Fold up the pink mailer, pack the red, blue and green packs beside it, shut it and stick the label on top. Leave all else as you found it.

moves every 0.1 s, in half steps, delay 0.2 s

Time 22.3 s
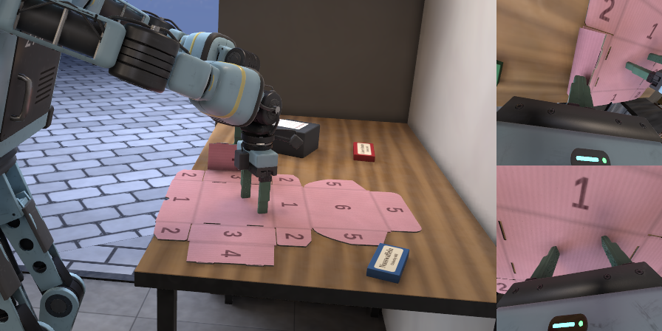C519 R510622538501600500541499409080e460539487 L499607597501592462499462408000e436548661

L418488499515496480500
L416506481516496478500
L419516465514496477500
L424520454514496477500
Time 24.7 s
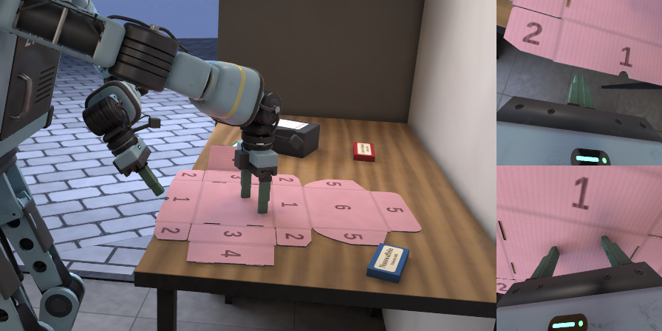C519 R510622538501600500541499409080e460539487 L457627560558582499499500400000e422579637

L510478501
L508474501
L512472502
L518468502
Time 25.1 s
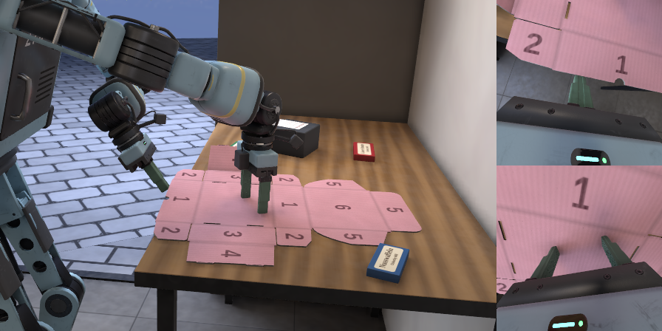C519 R510622538501600500541499409080e460539487 L459623560557582499499500400000e423578637

L521470501e521488499
L530472499
L536474499
L540478500
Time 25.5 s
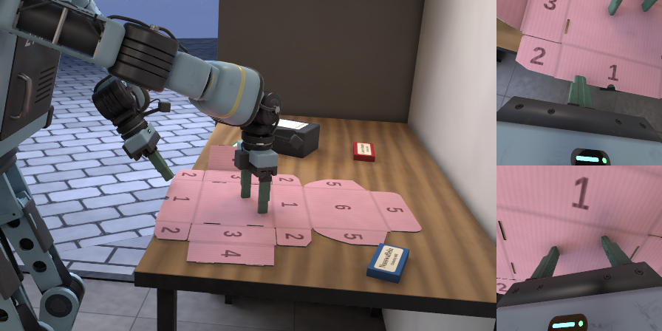C519 R510622538501600500541499409080e460539487 L464615560558582499499500400000e427576637

L542484501
L546490500
L547492498
L548498501
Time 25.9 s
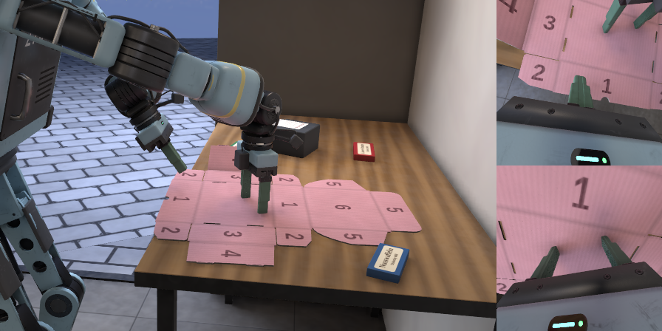C519 R510622538501600500541499409080e460539487 L471611559558582499499500400000e431573636

L550504502e520486498
L551510500
L551516500
L551522500
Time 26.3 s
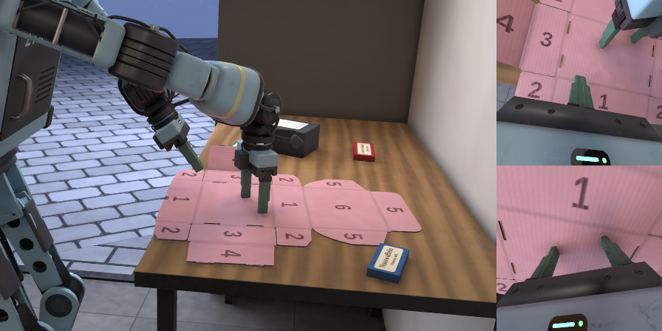C519 R510622538501600500541499409080e460539487 L481611559558582499499500400000e435571635

L548524501
L525514502
L500500500
L481478500
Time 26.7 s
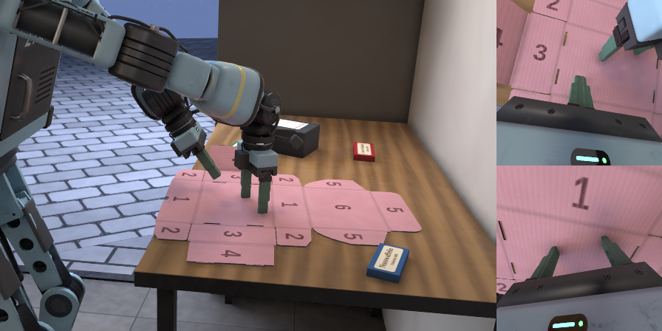C519 R510622538501600500541499409080e460539487 L489615559558582499499500400000e436570633

R499530497 L468460502e503494509
R499498496 L449458502e499496510
R499462491500504500496 L434466502e489504507
R495434482502526494500 L424480500e480512504
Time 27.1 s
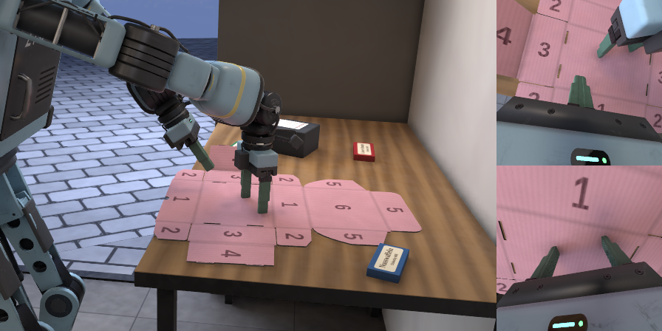C519 R509621538500600500541499409080e460538485 L480607560557582499499500400000e436570635

R485430470505548491492 L426492501500496500510e477516501
R474442456506566489500e504452411 L458492514491472503509e477520494
R472444449504574487495 L498480527480448504517e480518489
R469452446505578485500 L516478535477436505500e481518487
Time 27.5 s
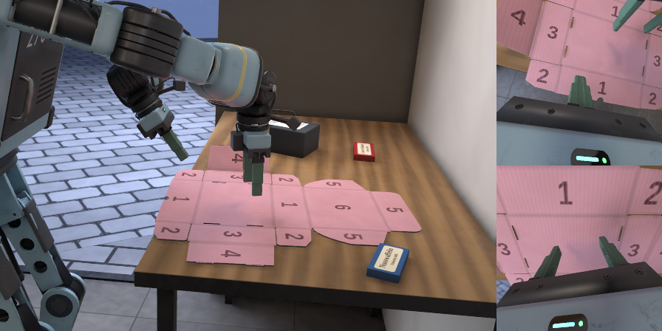C519 R507608532507600501511501401072e463528469 L468604561557582501507497400000e432573635

R461462445505580485496 L515480537477434505525e482520484
R453474443507580485500 L510484539477434505500e479520487
R445490442507580485495 L506492540477436505514e483514494
R441500443505582485500 L505498542476436503500e517480520
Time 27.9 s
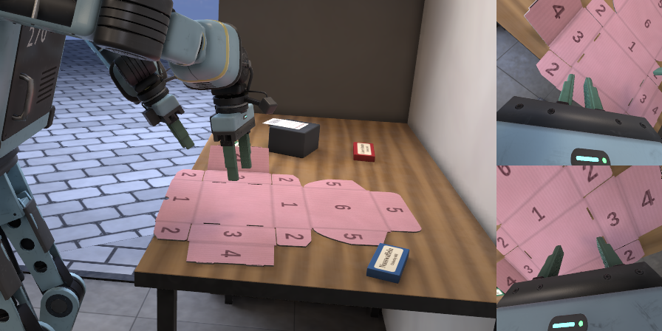C519 R497598518521598498448509415058e460521452 L471598570549586514558480421032e428577632

R436510443505582485496 L503504543476434503509e538456540
R434514443505580485500 L503508547477434505500e525462540
R436512445505576485496e471534459 L501510542477438505508e503482530
R449510456504560489500e473544468 L498510533482452503500e491496522
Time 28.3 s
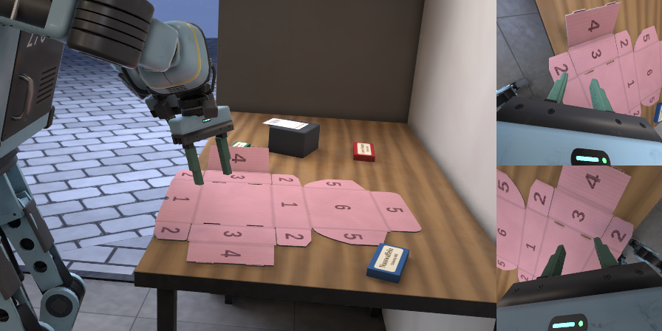C519 R485599507528596489414520453054e455523441 L472598578540589520585472456042e432571639

R464508469502542492500e475548475 L497508522487466502500e489500513
R471506478502534494500e467562479 L498506518491472503500e489502509
R471508478501530496500e449594481 L500506519491474503500e487504508
R474508477501528496500e439606486 L499506516491476501500e487504508
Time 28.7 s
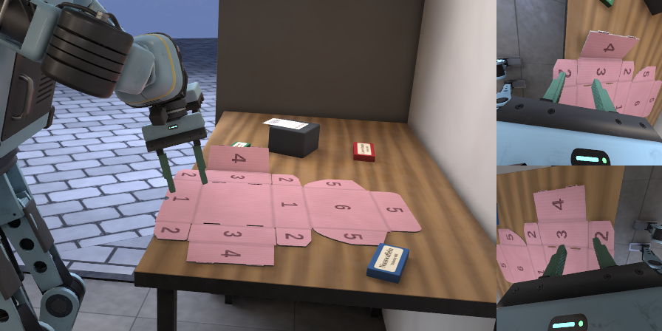C519 R476600500529594482405527488050e448534434 L472600584532592521595470487050e430571642

R483506482501520496500e458570493 L499506510496486501500
Re485524499
hold
L502500501500500500500
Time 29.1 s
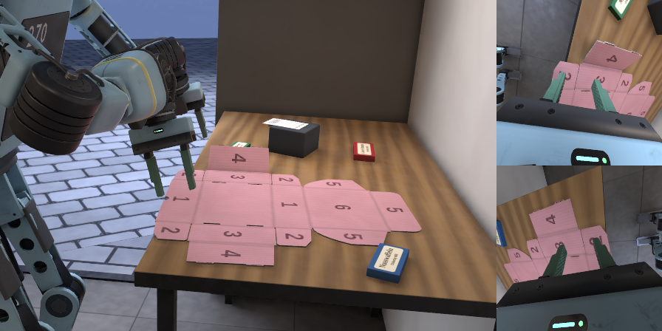C519 R472601496528594479404530502050e439548432 L472601586529594520596471499050e428571643

R503504503499494502504 L499502497500504500493
R524506525498468508500 L490508480509524499500
R548510547496440513507 L482516465518544497487
R557512557495426515500 L480518458520554496500
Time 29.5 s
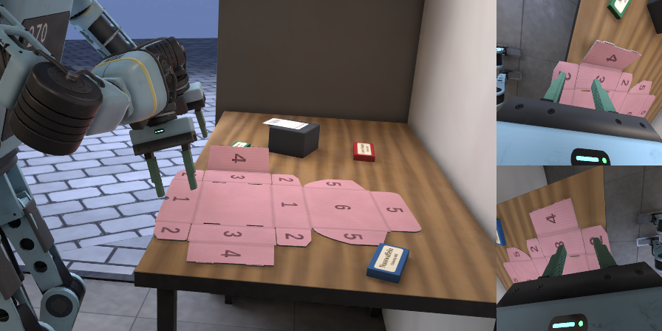C519 R475601499529594481404527492054e441548434 L471601585531593521595470491043e429571643

R557510557495424515504e536474537 L480520458520556496492
R557510557495422515500e538472540 L478520457520556498500
R557510557497422516505e536476545 L478522459520556498493
R553512555496422518500e534482551 L476526463520556498500
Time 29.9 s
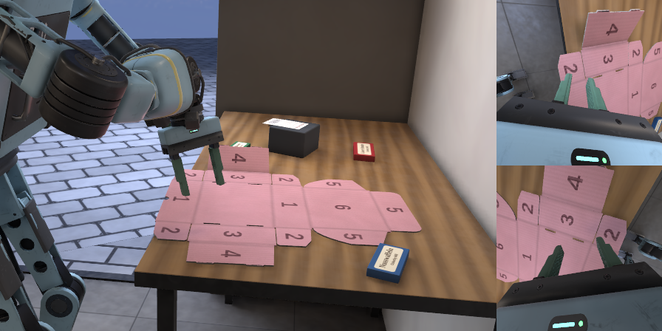C519 R487603511526596492421516440062e449543442 L467605575542589520582473449028e432571639

R553510555495424515504e532482557 L478526465520556496493
R549518556495424515500e529488564 L477530467520556496500
R545524555495424515504e525494571 L476534469520554498494
R541534554495422515500e520502580 L473536472520554498500
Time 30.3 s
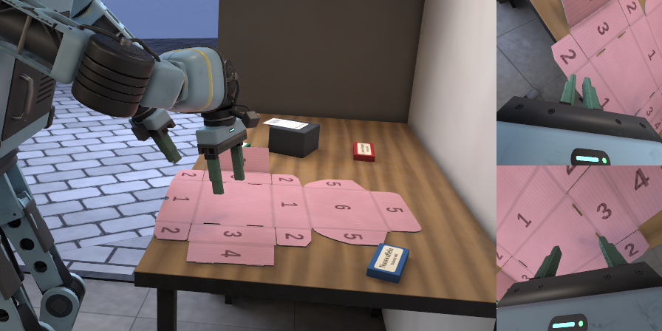C519 R499606523516599499465505406071e456539455 L462611568551585513552482417014e435569637

R538538552497424516505e515506589 L473536474520554498494
R532540550498428514500e509508595 L474536477518552497500
R529540545496432513500e501510601 L476534477518550497500
R520542530498452508500e494514582 L482522484511534497500
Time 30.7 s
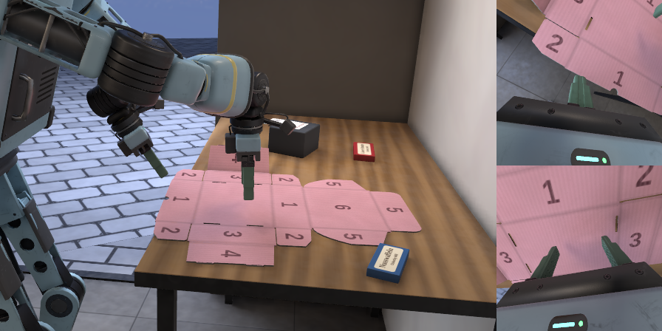C519 R507614534504600501521501402080e460540474 L456619562557582504514495401000e438568636

R509544511e491518546 L492510493504514499500
R503540499500496500500e491518522
R499544497
R499536497
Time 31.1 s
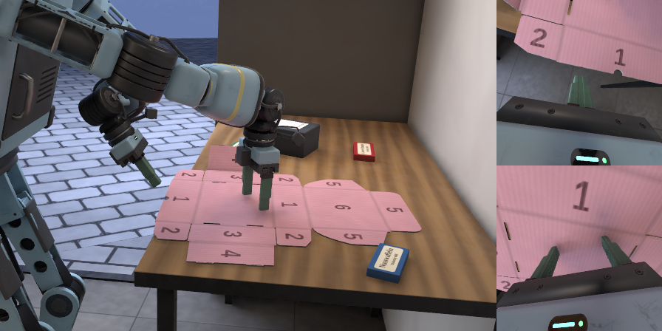C519 R510622538500600500541500409080e458543487 L454622560558582499498500400000e439567635

R499536497
hold
hold
hold
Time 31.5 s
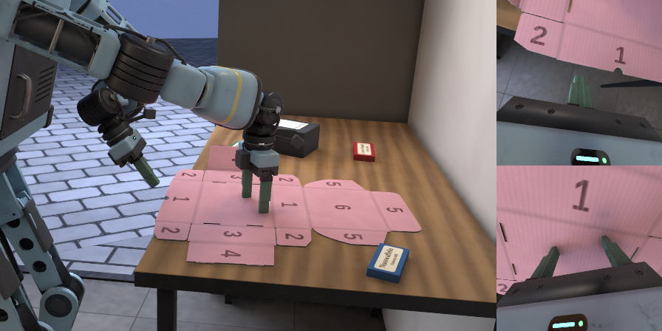C519 R510622538500600500541500409080e458543487 L453622560558582499499500400000e438567635

hold
hold
L511496499
L513494500
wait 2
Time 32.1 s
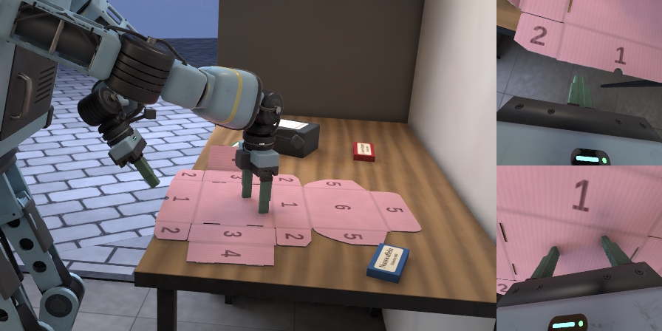C519 R510622538500600500541499409080e458543487 L454621560558582499499500400000e439567635

hold
L515516501
L525534502
L528536503e504498501
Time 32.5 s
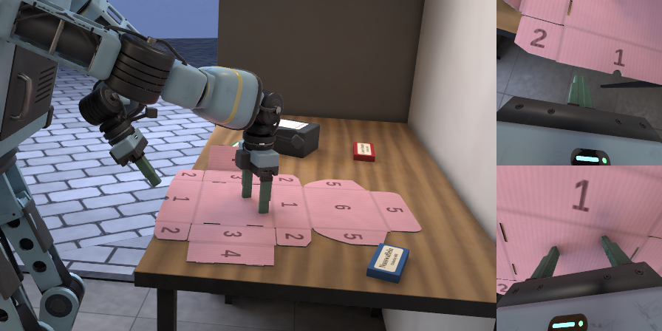C519 R510622538500600500541499409080e458543487 L455622560558582499499500400000e439567635

L529528501
L530514499
L528500499
L521486501
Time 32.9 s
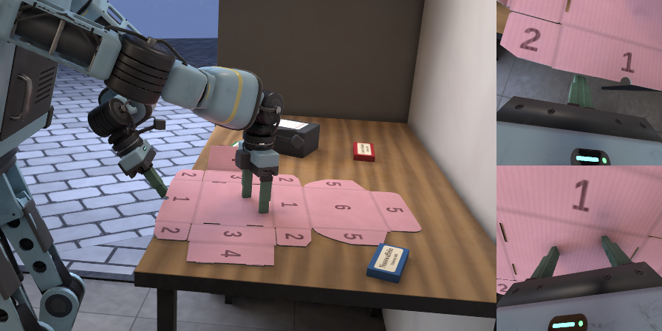C519 R510622538500600500541499409080e458543487 L461628560558582499499500400000e439567635

L512478502
L512470502
L515466501500500500500
L519464500e516480503
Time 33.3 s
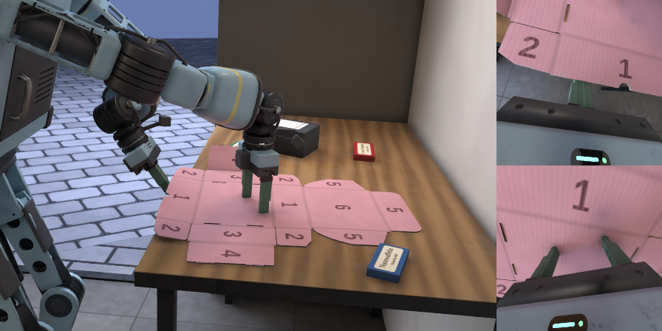C519 R510622538501600500541499409080e458543487 L462624560557582499499500400000e441565635

L525462502e518476504
L532464500e518478504
L536466499
L542470499
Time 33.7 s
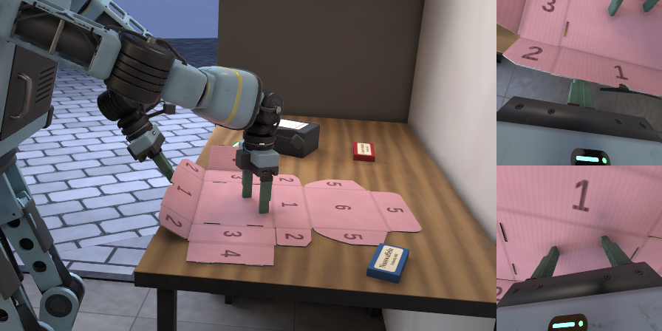C519 R510622538501600500541500409080e458543487 L465617560557582499498500400000e444561636

L546476500
L551484500
L552488500
L554494501e515482501
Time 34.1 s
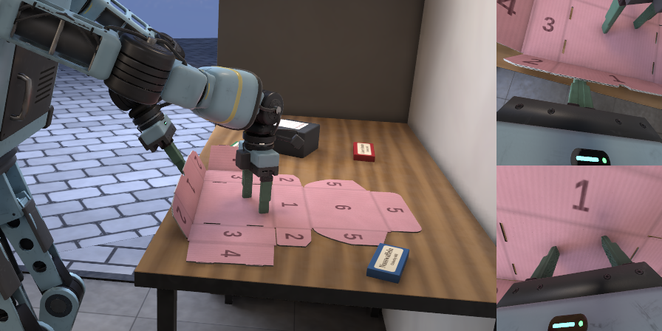C519 R510622538501600500541499409080e458543487 L474611560557582499498500400000e446558636

L556500502e513482498
L557508500e509488497
L557514500e508492494
L556522502
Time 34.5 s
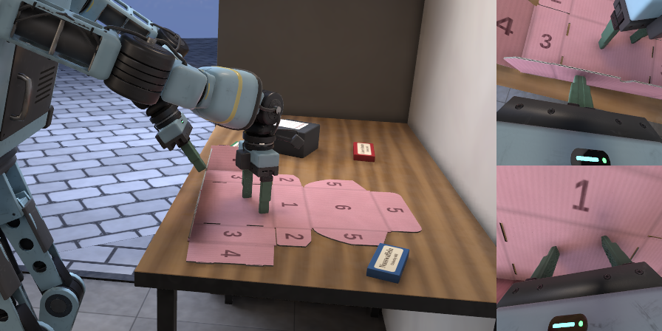C519 R510622538501600500541499409080e458543487 L482611559557582499498500400000e449555636

L554522501
L532514500
L513502500
L496482501
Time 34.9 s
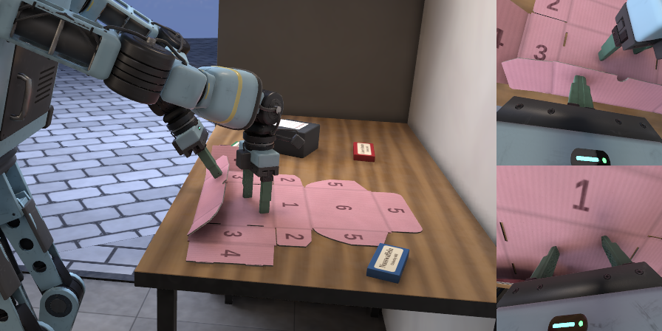C519 R511622538501600500540499408080e458543487 L489614559557582499498500400000e450555635

R495530496 L477460501
R496498494 L453456502e501492509
R495464490500502500497 L434464502e498498506
R494434479502524494500 L424478500e491508501
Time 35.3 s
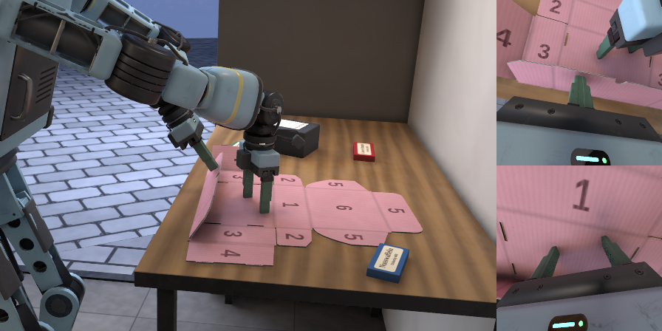C519 R510622538500600500540500409080e458543486 L484608560557582499498500400000e450554636

R485428468503546490493 L426490501498496499510e486516498
R476440457506564489500 L458490514491472503509e484520499
R472444449506574487495 L497480528482448505516e484520503
R469450446505580485500 L514478536477438505500e484516505
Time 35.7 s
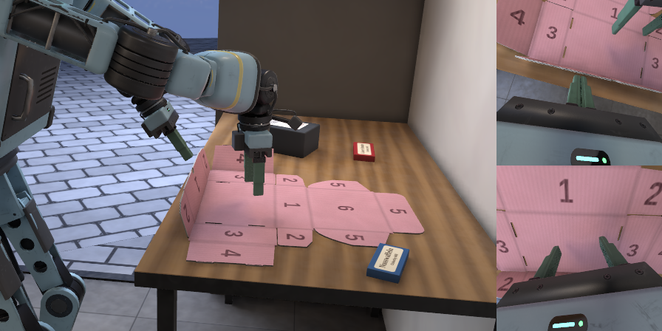C519 R507606530509600501504501400067e460537469 L471602562557582503512495401008e447556637

R461462445505580485496 L513480538477434505514e484518505
R455472445505580485500 L511482537475434505500e481518506
R445488442505580485496 L508492540475434505509e478520510
R439504442505580485500 L505500542478436503500e475522511
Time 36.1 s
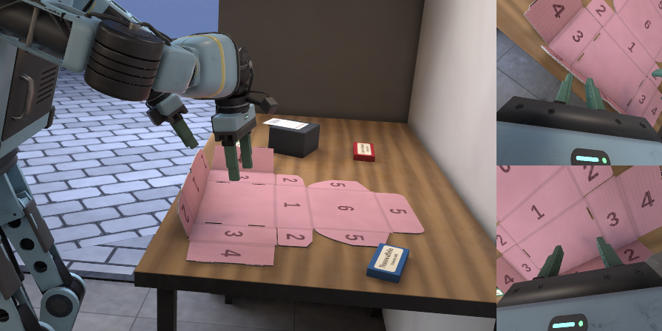C519 R499598520519598498454508412063e456535451 L473598569551585512552481417025e444560638

R436510443505580485495 L503502543478436503508e471522512
R434512443507580485500 L500506544477436505500e468520515
R433512442505580485496 L500510546477434505508e467520517
R433512442505580485500 L500514544478436503500e467520519
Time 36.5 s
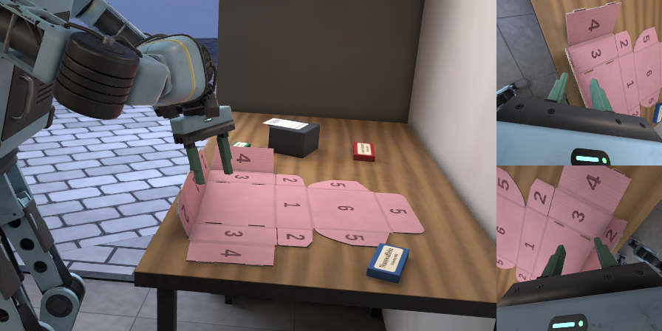C519 R484599506528595488411521460050e449540439 L474598579538590520588471462048e438564641

R438512446505574485500e455548471 L499512542478440503500e467518519
R459508465503548490500e463540484 L498508527487462502500
Re484520497 L499504508496486501500
hold
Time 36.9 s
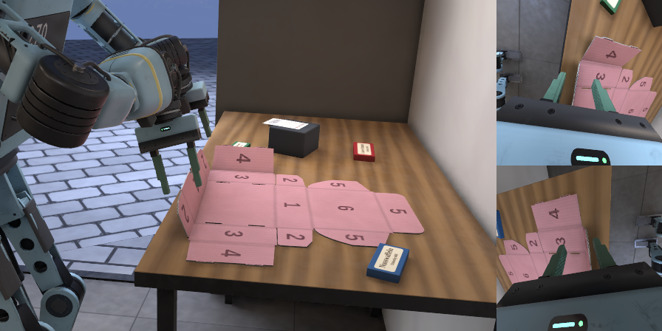C519 R473600497529593479405530501050e440548433 L474600586529594520596471498050e431568645

R500504500499500502500
hold
hold
L498502499
R500500500 L494504500
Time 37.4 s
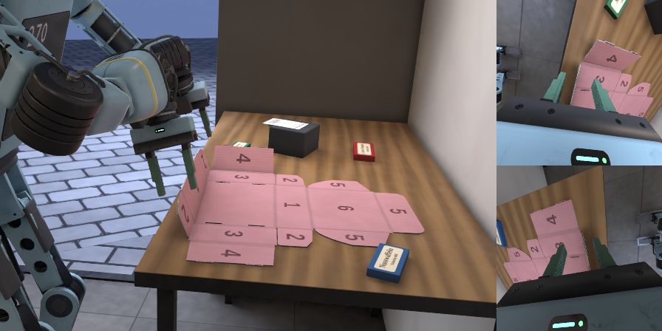C519 R473601497528594479404529502050e440548433 L474600586529594520596471498050e431568645

L492504499
R498500499
hold
hold
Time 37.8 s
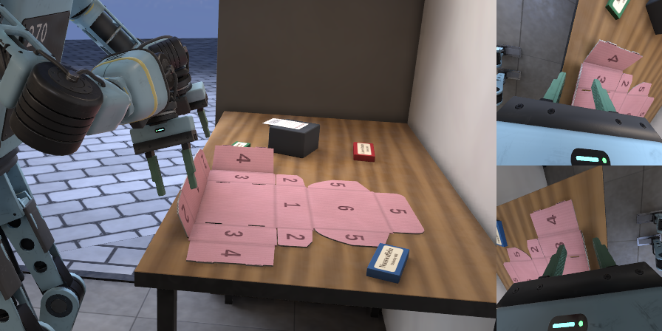C519 R473600497528594479404529502050e440548433 L473600586529593520596471498050e431568645

R500526506501506492496e480540510 L510526503499502491496
R499550510501510484490e460572519 L518550508499504485490
R502552507500508487500e466560514 L516550507499502489500
R510536501499502496460 L514534502499500496460
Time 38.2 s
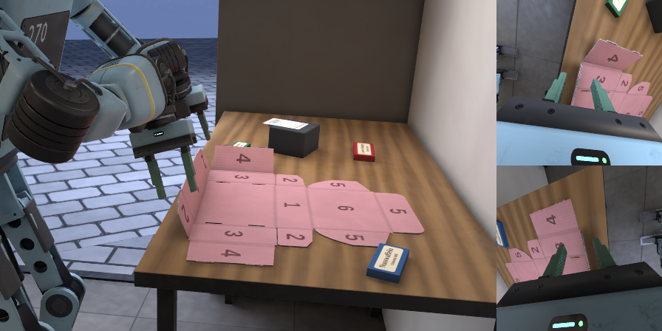C519 R473606498533592478406534505040e436556435 L475606587534592519594465497040e428569647

R508520501 L509520499
R502510501500500500500
R498502499
R500500500500498500500 L498500499502504501500
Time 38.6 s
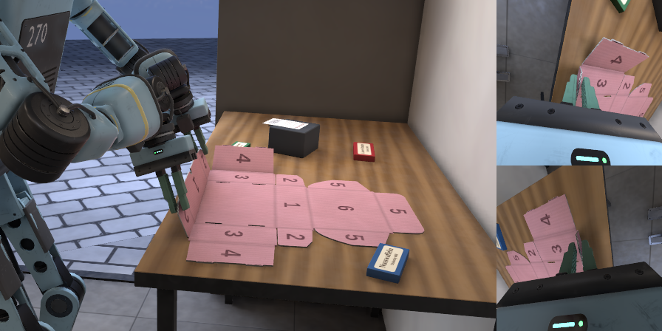C519 R474611498534591478407536506002e434559436 L477610587536591519593463497002e427570647

R509496499494482500500 L507496498506518500500
R518492502487464500500 L518494497513534500500
R526490504480448502500e523470499 L527490494520552498500
R532488511476436503500e530464499 L531488489526564498500
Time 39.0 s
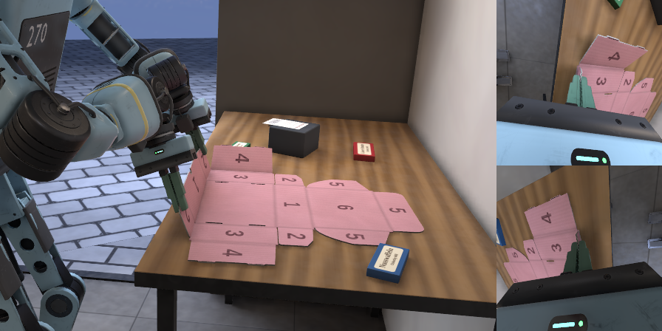C519 R476610498537590478407537492002e435558436 L479610587539590519592464483002e429568647

R535486516474430502500e529462501 L531488483528570499500
R533488521472426503500e528464505 L531488476530574499500
R531488529472424503500e529464507 L528490471530576499500
R527490534472424503500e529464509 L524492466530574497500
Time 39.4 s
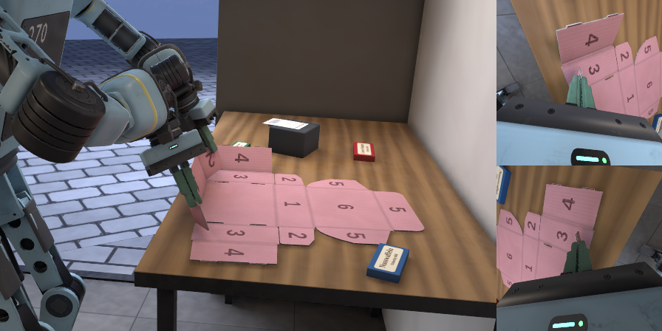C519 R483607501548586482425529441002e441550436 L485607584548587514570472434002e436561649

R522492537472426503500e528466511 L518494464528574497500
R516492541472426503500e527466513 L513494460528576497500
R509496543471426505500e525466514 L507498458528574497500
R506498546471424505500e525466519 L502500456528574497500
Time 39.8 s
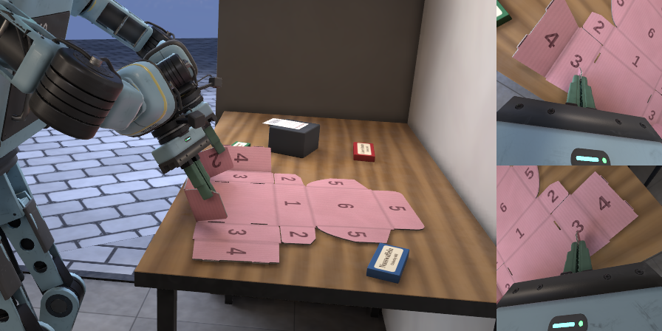C519 R488605508555583492470511405002e447542438 L490605576554584503522490403002e442554649

R500502546471426505500e525466519 L495502456528574497500
R491506546471426505500e525466521 L491504457528574497500
R488506544471426505500e524464523 L486506460528576497500
R483508541469428505500e523464526 L481508462527574496500
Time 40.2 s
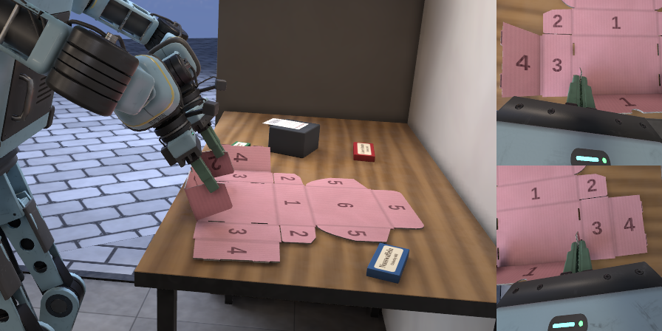C519 R488605517556583505526488404002e452535441 L489605568553584492466512407002e447547647

R477510537471430505500e522466528 L478508465527570496500
R474512534471432505500e522466528 L475510469526568498500
R474514527473438506500e522470530 L475510475524562497500
R475512524475448505500e519470532 L475510479520554498500
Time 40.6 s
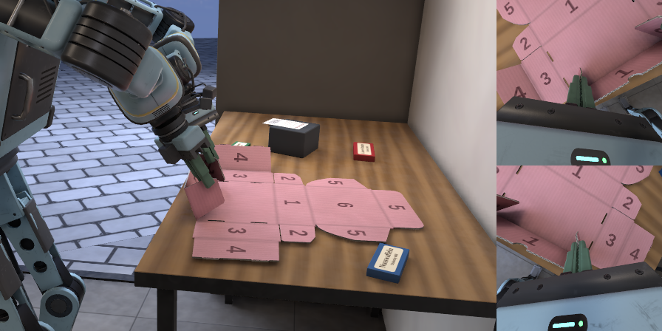C519 R484607524549586516571471436002e456527444 L484607561546587482424529442002e452541645

R480510517480460502500 L480508485515542499500
R487506513487474502500 L487504489509528499500
R498502508495496503500 L496500492502504501500
R508498501504520501500 L508496496492482499500
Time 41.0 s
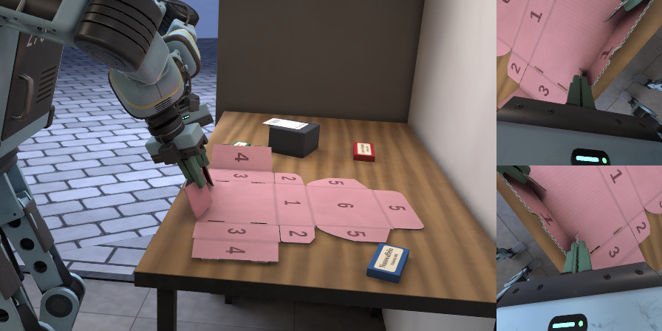C519 R480609526543588519587465467002e458522448 L480609559541589479410535473002e454536644

R516494495515544501500 L518492502483458501500
R523492487521562501500 L525490508475440500500e486528504
R528490478528578499500e486538485 L530488516468424500500e483532507
R530490468534590499500e481542481 L531488527464412501500e476540509
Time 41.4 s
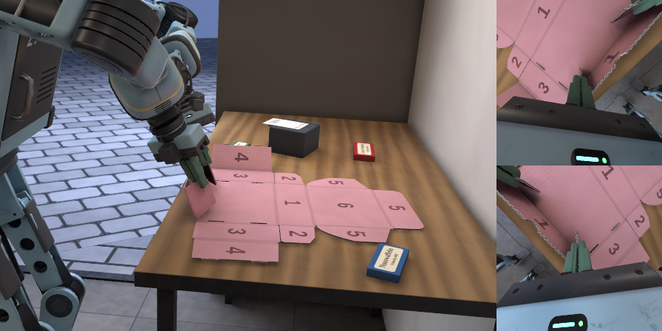C519 R483607524547587516576470442002e456527445 L484607561545587481420530448002e452540645

R524490459534594499500e477544480 L527490534462406500500e472544510
R516492457534592499500e476544484 L521492538462408500500e472540510
R509496461530580499500e479538487 L513496538468420500500e475534506
R502500469523564499514e484530491 L507498530475436500514e480528504
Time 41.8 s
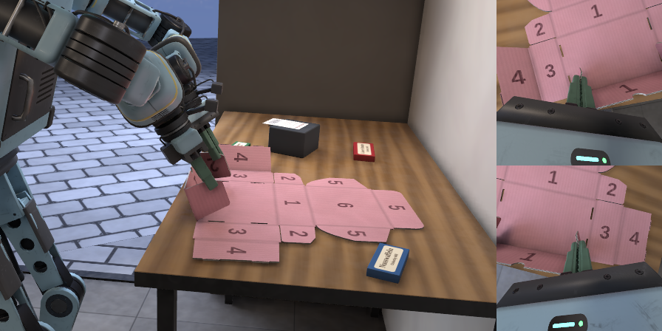C519 R488605516554584504523490403002e451535440 L489605568554584492469510405002e447547647

R500500481513540498500 L503500518484462499500e487516502
L500500506494484500500
hold
R498498499500502500504 L497496501500498500504
